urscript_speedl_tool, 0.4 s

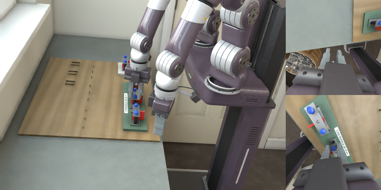R 42 680 1119, 0 100 0, -98 0 21, 24. L 118 614 823, 0 100 1, 29 0 96, 24. Base. Camera 759, 5 52 85, 99 -11 0

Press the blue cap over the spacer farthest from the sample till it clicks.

speedl(in_tool([0.027, -0.008, -0.038, 0.00, 0.00, 0.00]), a=5) # right
rq_move(190) # right
speedl(in_tool([0.000, 0.000, 0.000, 0.00, 0.00, 0.00]), a=5) # left
rq_move(190) # left
set_base([0.000, 0.000, 0.000])
